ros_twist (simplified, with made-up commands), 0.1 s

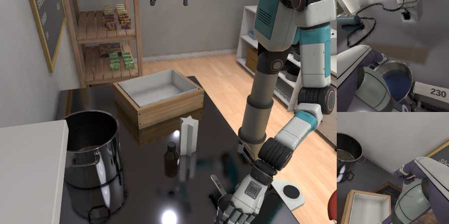R 447 58 510, 0 0 -100, 100 0 0, 93, tips 15 -10 122, 21 103 119, 4 105 123, -13 105 119, -28 101 98. L 316 560 28, 25 -18 -95, -57 -82 0, 74, tips 15 -4 123, 21 -97 121, 4 -89 123, -12 -95 119, -28 -94 102. Camera 546 1017 718, -8 -82 -57, -100 10 0

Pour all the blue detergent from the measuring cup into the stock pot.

right_twist: {linear: {x: 0.000, y: 0.000, z: 0.000}, angular: {x: 0.00, y: 0.00, z: 0.00}}
right_gripper: {position: 0.093}
right_thumb: {thumb_x: 0.000, thumb_y: 0.000, thumb_z: 0.000}
right_index: {index_x: 0.000, index_y: 0.000, index_z: 0.000}
right_middle: {middle_x: 0.000, middle_y: 0.000, middle_z: 0.000}
right_ring: {ring_x: 0.000, ring_y: 0.000, ring_z: 0.000}
right_little: {little_x: 0.000, little_y: 0.000, little_z: 0.000}
left_twist: {linear: {x: 0.001, y: 0.002, z: 0.026}, angular: {x: 0.00, y: 0.00, z: 0.00}}
left_gripper: {position: 0.058}
left_thumb: {thumb_x: 0.000, thumb_y: 0.000, thumb_z: 0.000}
left_index: {index_x: 0.000, index_y: 0.000, index_z: 0.000}
left_middle: {middle_x: 0.000, middle_y: 0.000, middle_z: 0.000}
left_ring: {ring_x: 0.000, ring_y: 0.000, ring_z: 0.000}
left_little: {little_x: 0.000, little_y: 0.000, little_z: 0.000}
